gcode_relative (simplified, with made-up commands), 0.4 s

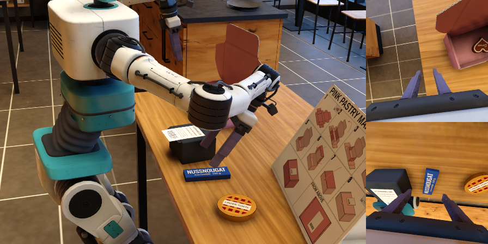R 267 -335 875, -53 15 -83, -25 -97 -1, 102. L 450 294 957, 21 0 -98, -17 -98 -4, 40. Base. Camera -294 -1344 1511, 39 82 -43, 91 -42 1

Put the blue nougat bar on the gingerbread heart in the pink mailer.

T1 G91 G1 X-3.6 Y-2.1 Z-22.3 A0.1 B0.5 C-0.1 S102.4
